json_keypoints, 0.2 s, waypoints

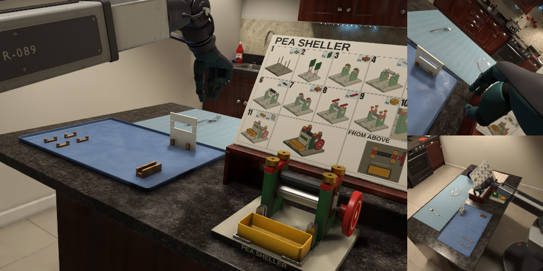R 737 127 208, 2 1 -100, 98 21 3, 26, tips 15 27 122, 23 68 123, 6 68 122, -9 31 78, -19 32 70. Base. Camera 88 -541 381, 67 69 -29, 73 -68 7
{"arm": {"points": [733.7, 125.1, 328.5, 714.2, 121.9, 207.9, 759.0, 131.4, 209.1], "thumb": [15.3, 27.2, 122.4], "index": [23.5, 67.8, 123.0], "middle": [5.9, 68.3, 122.4], "ring": [-8.5, 31.2, 78.4], "little": [-18.5, 31.8, 70.4]}, "base": [0.0, 0.0, 0.000]}

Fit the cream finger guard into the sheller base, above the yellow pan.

{"arm": {"points": [753.4, 174.7, 314.3, 735.6, 172.9, 193.5, 780.3, 182.4, 195.4], "thumb": [15.4, 27.2, 122.4], "index": [23.5, 67.9, 123.0], "middle": [5.9, 68.4, 122.5], "ring": [-8.6, 31.3, 78.6], "little": [-18.3, 32.0, 70.8]}}
